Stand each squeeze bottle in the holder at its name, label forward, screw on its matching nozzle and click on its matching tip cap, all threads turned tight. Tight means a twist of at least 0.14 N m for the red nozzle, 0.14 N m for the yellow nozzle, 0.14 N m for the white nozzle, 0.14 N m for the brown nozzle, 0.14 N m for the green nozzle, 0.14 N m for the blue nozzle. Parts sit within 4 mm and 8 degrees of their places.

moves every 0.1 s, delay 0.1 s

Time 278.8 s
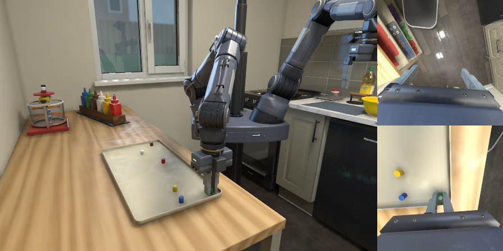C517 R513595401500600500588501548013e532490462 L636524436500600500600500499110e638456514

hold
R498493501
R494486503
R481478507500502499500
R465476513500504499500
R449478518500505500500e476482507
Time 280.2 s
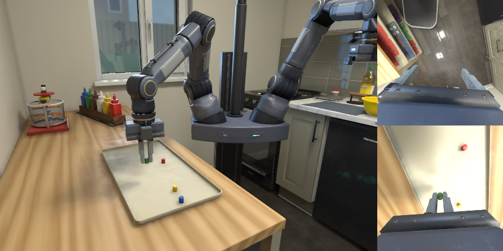C517 R464579420501600500595499532013e505476469 L635524436500600500600500499110e638456514

R441486537500507501500e469495511
R443486540500507500500e470496512
R444486542500508500500
R446486543500508500500
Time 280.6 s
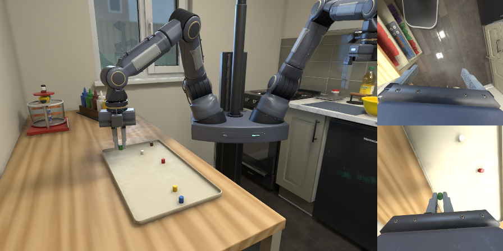C517 R437573436500600500598500521013e492473474 L635524436500600500600500499110e638456514

R449486544500508501500
R451486547500508501500
R452486551500508500500e474501513
R455486553500507500500
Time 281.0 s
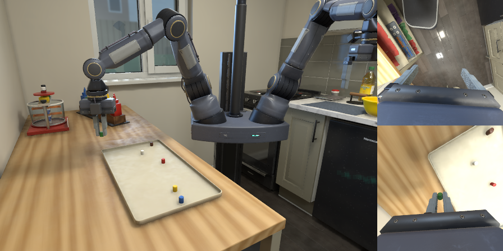C517 R416568455500600500600500510013e480472480 L635524436500600500600500499110e638456514

R460486554500507500500
R464486557500508500500
R466486558500508500500
R466486561500508501500e477505515
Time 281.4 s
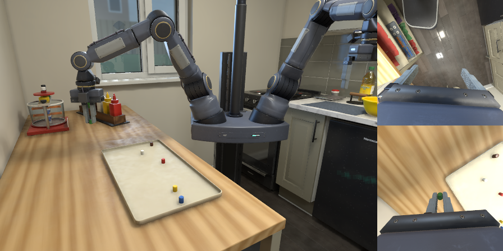C517 R399562477501600500600499499013e470472488 L635524436500600500600500499110e638456514

R467486561500507501500
R471486561501507500500
R473486563500507500500
R476486566500508500500
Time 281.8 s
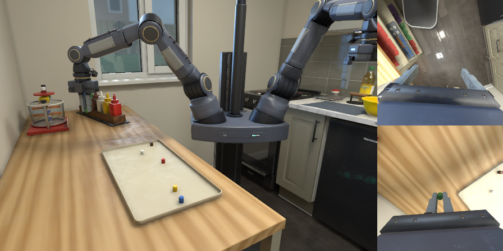C517 R386557502500600500599500489013e460475495 L635524436500600500600500499110e638456514

R479487567500508501500e476510521
R484487566500507501500e477511521
R487488568500507500500
R488488568500507500500
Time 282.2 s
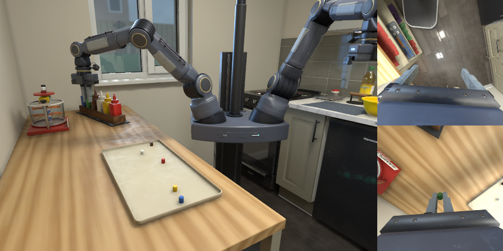C517 R377551529500600500598500478013e450479504 L635524436500600500600500499110e638456513

R488488568500506501500
R489488565500506501500
R491490559500506500500
R493493549501505500500
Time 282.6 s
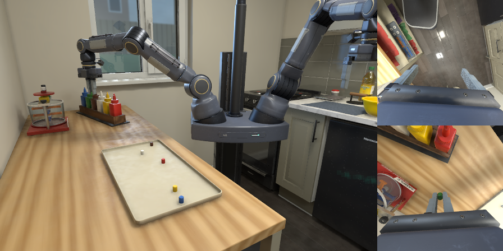C517 R373547556500600500595500469013e441485519 L635524436500600500600500499110e638456513

R494498539500504500500
R496502525e492515517
R499504515
R500503506501501501500
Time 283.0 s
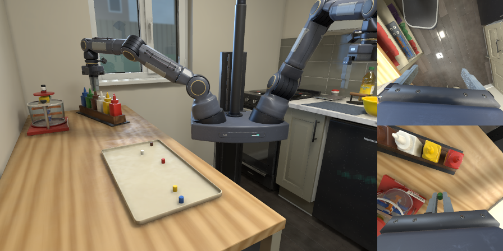C517 R370545572501600500593499464013e436492531 L635524436500600500600500499110e638456513

hold
hold
hold
hold
